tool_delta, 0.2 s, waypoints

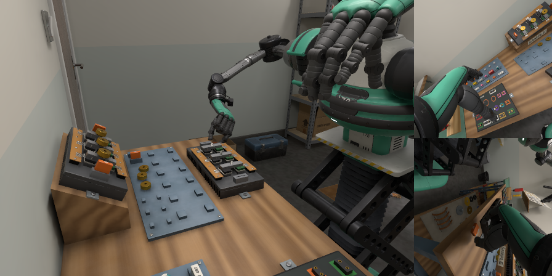R 32 361 877, -42 81 -41, 69 -1 -72, 23, tips 15 21 124, 16 73 125, 6 44 74, -10 40 67, -21 39 60. L 180 69 356, 0 100 0, 92 0 39, 96, tips 15 12 123, 21 -106 124, 4 -106 125, -13 -107 122, -28 -104 102. Base. Camera 387, 0 38 93, 100 0 0

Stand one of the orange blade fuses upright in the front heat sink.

R506499506502500502501t500500500i500500500m501500500r500500499l500500500 L500500500 B500500500
